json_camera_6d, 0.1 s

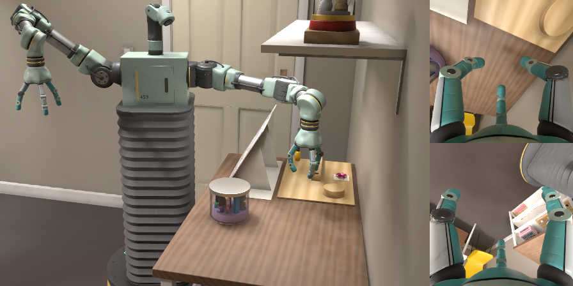R -632 -132 1672, -1 95 31, 100 0 0, 142, tips 0 -82 147, 71 41 147, -71 41 147. L 317 93 1589, -1 95 31, 80 -18 57, 70, tips 0 46 147, 36 -21 147, -36 -21 147. Base. Camera 730, 1 -95 -31
{"right": {"position": [-0.632, -0.132, 1.672], "rotation": [-0.003, -0.314, 0.950, 1.000, 0.004, 0.005], "gripper": 0.142, "thumb": [0.000, -0.082, 0.147], "index": [0.071, 0.041, 0.147], "middle": [-0.071, 0.041, 0.147]}, "left": {"position": [0.317, 0.093, 1.589], "rotation": [-0.599, -0.256, 0.759, 0.801, -0.179, 0.572], "gripper": 0.070, "thumb": [0.000, 0.046, 0.147], "index": [0.036, -0.021, 0.147], "middle": [-0.036, -0.021, 0.147]}, "base": [0.000, 0.000, 0.000]}

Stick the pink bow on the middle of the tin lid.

{"right": {"position": [-0.633, -0.132, 1.672], "rotation": [-0.003, -0.313, 0.950, 1.000, 0.004, 0.005], "gripper": 0.142, "thumb": [0.000, -0.082, 0.147], "index": [0.071, 0.041, 0.147], "middle": [-0.071, 0.041, 0.147]}, "left": {"position": [0.367, 0.081, 1.639], "rotation": [-0.627, -0.251, 0.738, 0.779, -0.188, 0.598], "gripper": 0.061, "thumb": [0.000, 0.042, 0.147], "index": [0.035, -0.020, 0.147], "middle": [-0.035, -0.020, 0.147]}, "base": [0.000, 0.000, 0.000]}
